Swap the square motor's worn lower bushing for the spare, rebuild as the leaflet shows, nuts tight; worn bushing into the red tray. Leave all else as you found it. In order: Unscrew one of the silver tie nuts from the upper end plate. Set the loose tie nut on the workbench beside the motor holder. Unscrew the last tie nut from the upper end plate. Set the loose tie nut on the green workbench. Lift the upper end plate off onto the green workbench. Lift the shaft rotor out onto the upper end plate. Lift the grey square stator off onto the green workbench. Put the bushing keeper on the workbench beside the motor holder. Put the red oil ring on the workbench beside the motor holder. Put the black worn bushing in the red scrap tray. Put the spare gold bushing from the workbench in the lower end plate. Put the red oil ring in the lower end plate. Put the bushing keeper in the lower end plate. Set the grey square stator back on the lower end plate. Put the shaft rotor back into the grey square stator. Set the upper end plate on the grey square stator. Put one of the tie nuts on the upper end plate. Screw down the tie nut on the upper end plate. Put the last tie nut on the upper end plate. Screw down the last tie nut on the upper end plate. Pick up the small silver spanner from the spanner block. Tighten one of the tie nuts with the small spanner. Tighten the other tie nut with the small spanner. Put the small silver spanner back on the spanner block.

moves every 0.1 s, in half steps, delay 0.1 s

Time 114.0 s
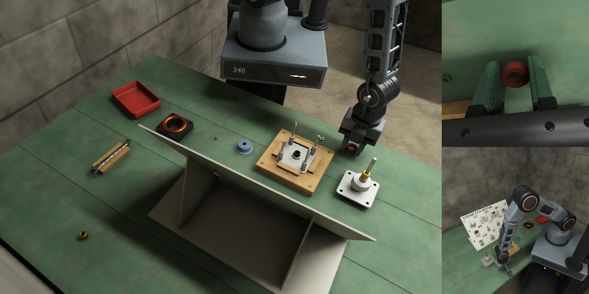C548 R596667393500600500583500445029e576539421

R500504500
hold
hold
R500502500500500500515
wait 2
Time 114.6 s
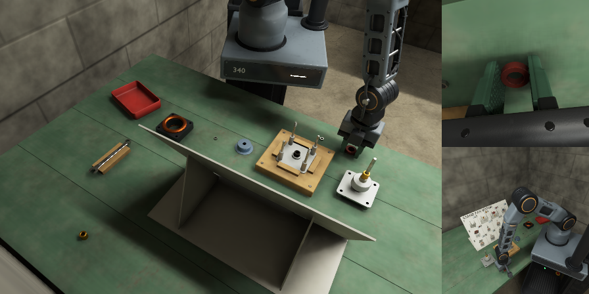C548 R596668393500600500583500445029e577541420

hold
hold
hold
R498486501500500500512
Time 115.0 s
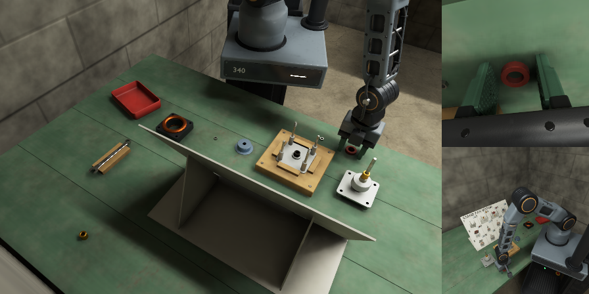C548 R597668393500600500583500445044e577541420

R498458501
R498424501
R498400501
R481396497
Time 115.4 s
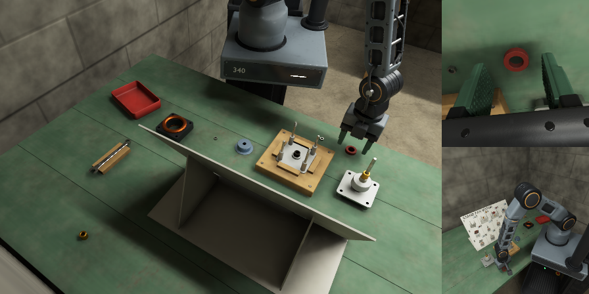C548 R596659393500600500583500445056e573534424

R452406492
R424430487
R398464483
R388490482501502502500
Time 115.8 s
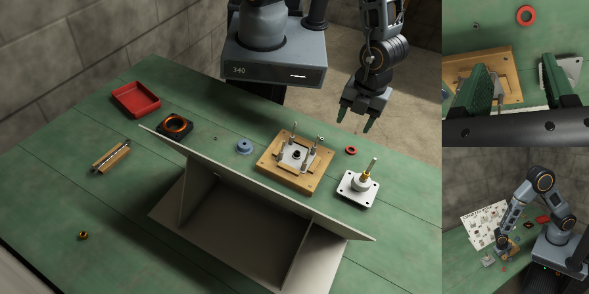C548 R587639392500600500583500445056e561520433

R390498483
R408500487
R433500489
R459500494
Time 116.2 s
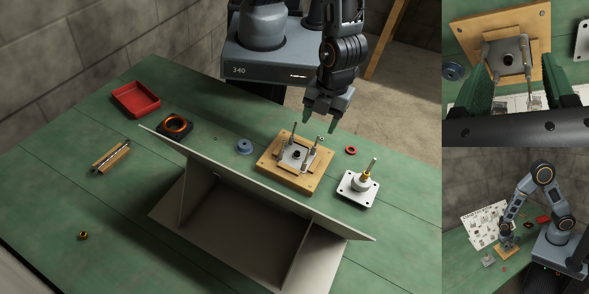C548 R564638389500600500583500444056e550517433

R483500498
R496500499
hold
hold
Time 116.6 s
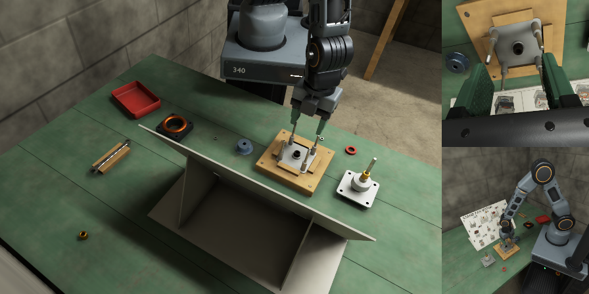C548 R559638388500600500583500444056e547517433

R487512481500500500475
R476528465
R480550472
R493566489
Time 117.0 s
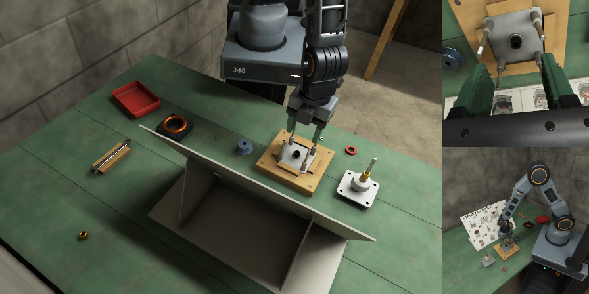C548 R556642383500600500583500444050e547520429

R499570498
R500566500
R500550500
R501532502
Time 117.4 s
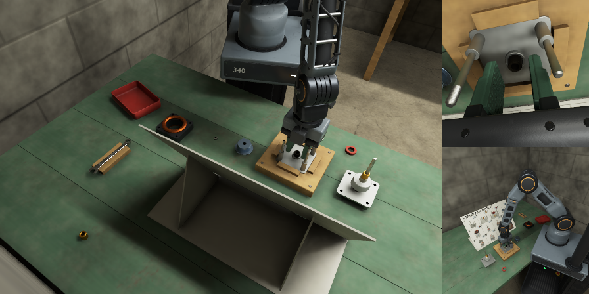C548 R555657382500600501583500444031e549529417

R501514502
R500504500
hold
R500500500500500500469
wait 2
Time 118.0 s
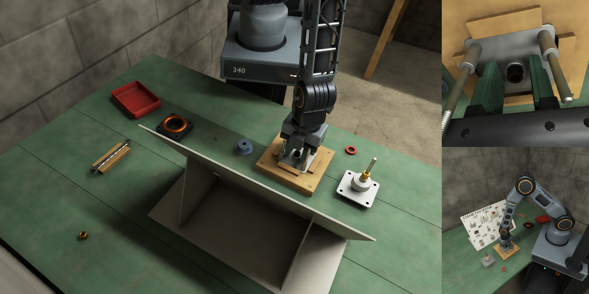C548 R556660383500600500583500444031e549532415

hold
hold
hold
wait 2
R500476500
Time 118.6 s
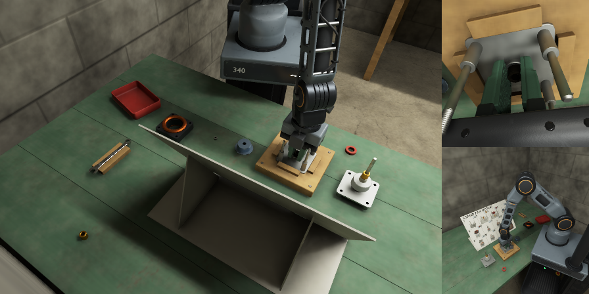C548 R555660383500600500583500444015e549532415

R500448500
R498424501
R494416500
R468422496
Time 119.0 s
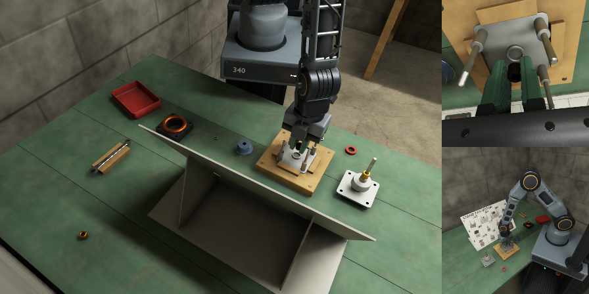C548 R555649382500600500583500444015e548525422

R434440495
R399472492
R376502491
R368516500
